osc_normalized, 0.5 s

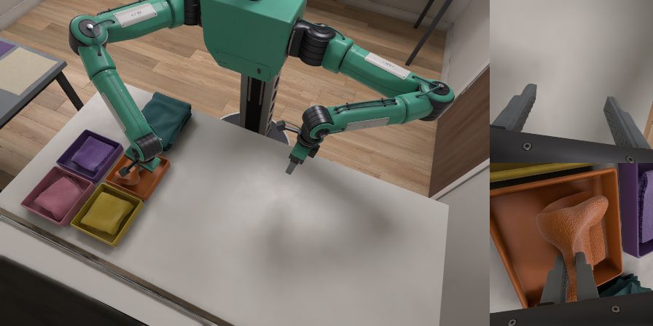R 624 -198 86, 0 -43 -90, -2 -90 43, 11. L 435 327 204, 8 -10 -99, -99 9 -9, 79. Base. Camera 974 341 1049, -47 -17 -86, -40 92 4

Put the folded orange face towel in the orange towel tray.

[0.002, 0.074, -0.030, -0.040, -0.002, -0.003, 0.86, 0.000, 0.002, -0.001, 0.000, 0.000, 0.000, -0.45, 0.000, 0.000, 0.000]
